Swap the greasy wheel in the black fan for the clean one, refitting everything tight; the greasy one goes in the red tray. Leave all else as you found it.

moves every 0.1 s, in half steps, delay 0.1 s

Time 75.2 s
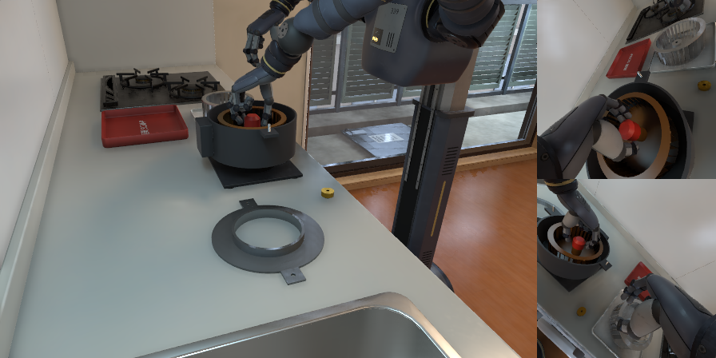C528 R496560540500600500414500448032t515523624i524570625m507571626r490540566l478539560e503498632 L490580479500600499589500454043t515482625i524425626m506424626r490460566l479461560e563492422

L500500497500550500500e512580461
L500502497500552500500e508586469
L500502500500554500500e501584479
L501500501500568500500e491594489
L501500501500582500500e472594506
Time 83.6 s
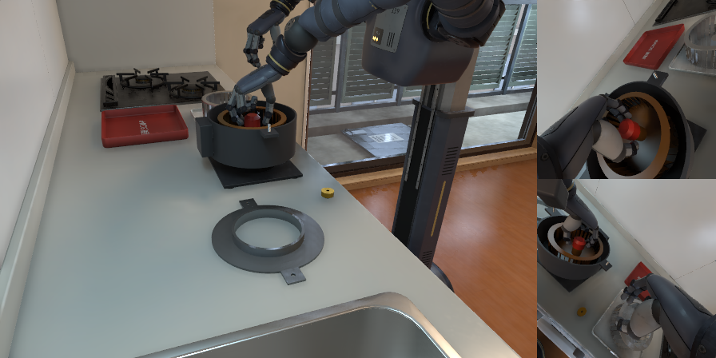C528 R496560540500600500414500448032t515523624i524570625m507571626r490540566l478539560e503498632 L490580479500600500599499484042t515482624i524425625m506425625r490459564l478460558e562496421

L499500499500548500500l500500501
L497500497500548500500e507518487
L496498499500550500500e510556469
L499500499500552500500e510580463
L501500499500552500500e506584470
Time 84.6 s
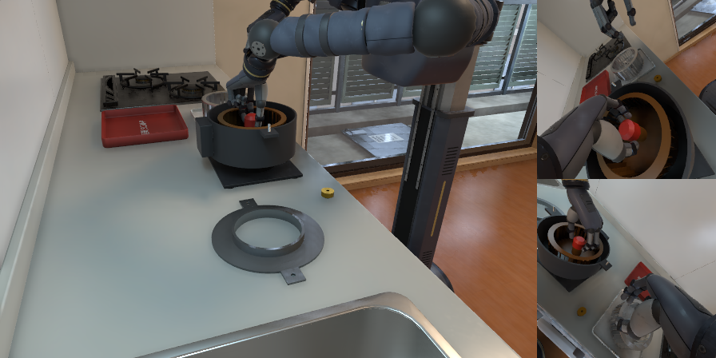C528 R496560540500600500414500448032t515523624i524570625m507571626r490540566l478539560e503498632 L490580479500600500528499404042t515482624i524425625m506425625r490459566l478460559e559523417

L500500503500612500500
L500500503500612500500
L501500501499612501500e420494579
L500500500497612500500e430478583
L499498499497612500500
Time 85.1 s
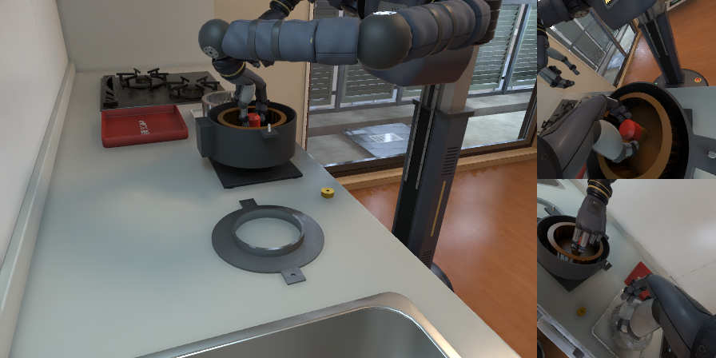C528 R496560540500600500414500448032t515523624i524570625m507571626r490540566l478539560e503498632 L490581479500600501442501419042t515482624i524425625m506425625r490459566l478460559e544526430

L499498499497612500500e449478578
L500500497496600502500e466466559
L500498497496578502500
L500498497497548500500
hold
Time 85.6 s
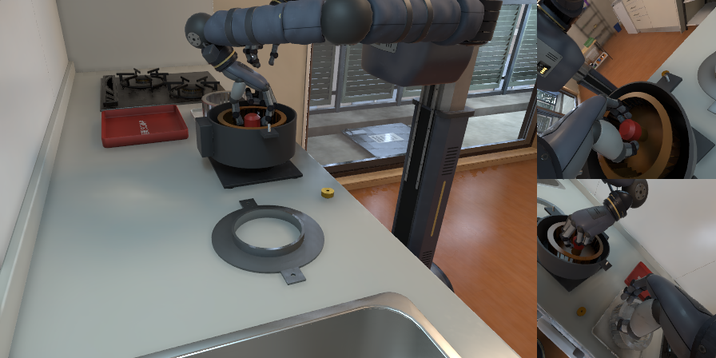C528 R496560540500600500414500448032t515523624i524570625m507571626r490540566l478539560e503498632 L490580479500600501400500496042t515482624i524425625m506425625r490459566l478460559e532521447

L499500499499504501500
L500500500
hold
Lt500499500i500501500m500501500
Lt500495500i500505500m500505500
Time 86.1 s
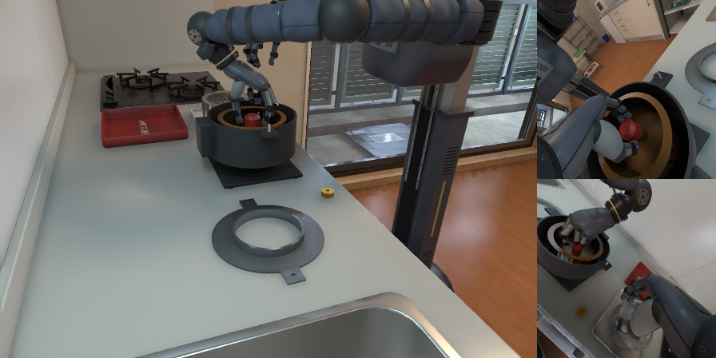C528 R496560540500600500414500448032t515523624i524570625m507571626r490540566l478539560e503498632 L490580479500600500400500505042t515482624i524425625m506425625r490459566l478460559e532520448

L501500499500498500500
L500500500500496500500t500496500i500505500m500505500
L500500500500494500500t500499500i499500500m500501500
L500500500500486500500t501490498i499504499m500504498r500500499l501500499
L500500500500472500500t502481495i499508498m500508497r500500497l501500497
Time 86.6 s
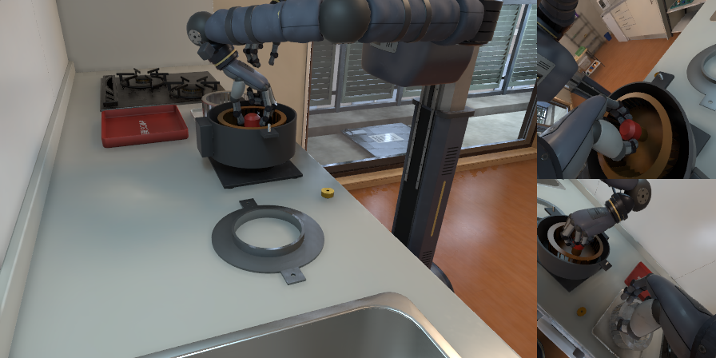C528 R496560540500600500414500448032t515523624i524570625m507571626r490540566l478539560e503498632 L490580479500600500400500501034t514479624i524429625m506430626r490459566l478460559e532520448

L501500499500446500500t503476493i499511497m500510496e511502477
L501500499500414500500t503478494r500500497l501500497
L501498499500394500500t503477494i499512497m500512496r500500497e538508437
L503498500501388501500l500500498e554504422
L503500500501388501500r500500497l500500498
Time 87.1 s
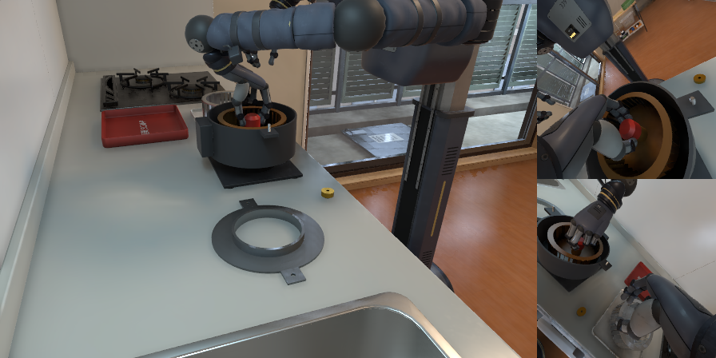C528 R496560540500600500414500448032t515523624i524570625m507571626r490540566l478539560e503497632 L489580479500600499422500438030t514476624i524431625m507431625r490459561l479460555e537522439

L501498499501388501500l500500498e575494417
L501498499501388499500
L503500500500386500500t504477493r500499498l500499498e579474434
L503500500501392501500
L503498500501400501500e560458463
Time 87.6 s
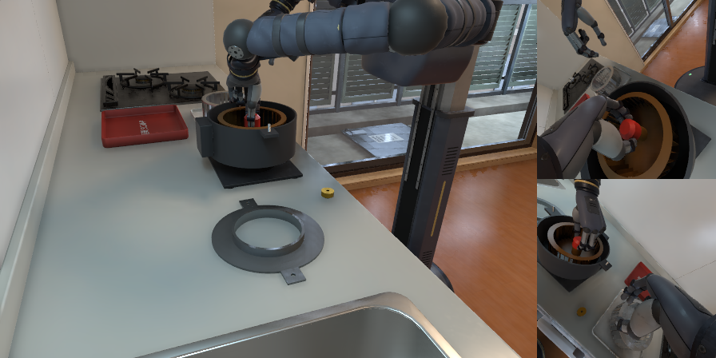C528 R496560540500600500414500448032t515523624i524570625m507571626r490540566l478539560e503498632 L489580479501600499513499401030t513476624i525431625m507431625r490459558l479460552e555519420

L501500501501410501500t505477493r500499498l500499499e541438483
L501500501500426503500
L501498501500438503500
L501500501500444500500e501430520
L504500501500448500500e496442521
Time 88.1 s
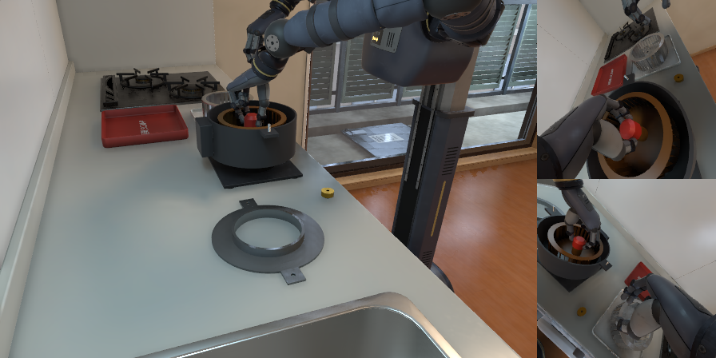C528 R496560540500600500414500448032t515523624i524570625m507571626r490540566l478539560e503498632 L489580478500600500575500433030t514476624i525431625m507431625r490458556l478459551e565505416

L503500503500448500500e497478509
L503500503500444500500e498516496
L503500503499442501500e495538490
L501500501499438501500e488552492
L501498501499418501500t506477494i498512497m499512496r499499500e469556504
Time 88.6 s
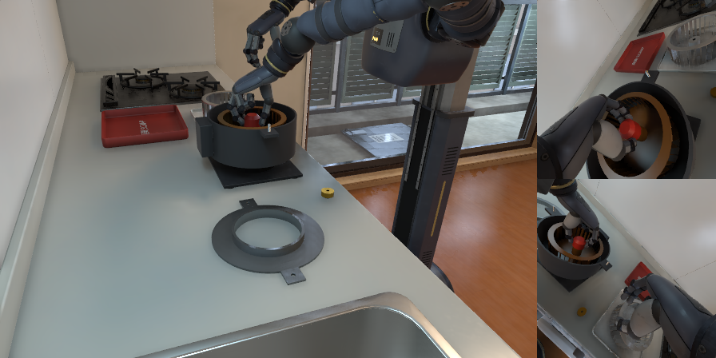C528 R496560540500600500414500448032t515523624i524570625m507571626r490540566l478539560e503498632 L490580478500600501599500484030t514476624i525431625m507431625r490458556l478459551e564505416

L500498503497398500500
L500500503497388500500e424510555
L500498503499388501500
L500498503499388501500e422494580
L499500501499386499500
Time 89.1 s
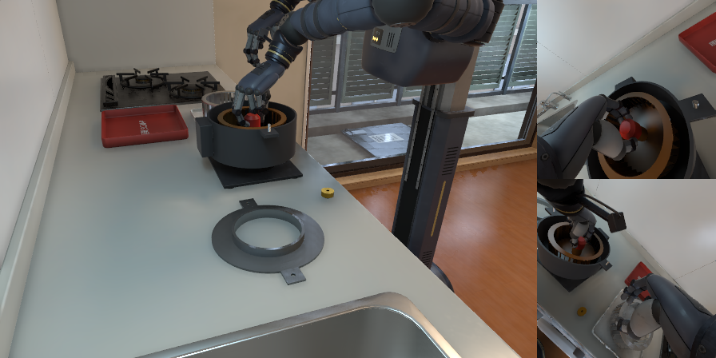C528 R496560540500600500414500448032t515523624i524570625m507571626r490540566l478539560e503498632 L490580479500600501576499566030t515476624i524431625m506431625r490457556l478458551e550509425

L499500501497386497500e436500580
L499500501497388497500e447478582
L499498501497388500500e457476578
L499498501497392500500
L499498499499412499500e476506543
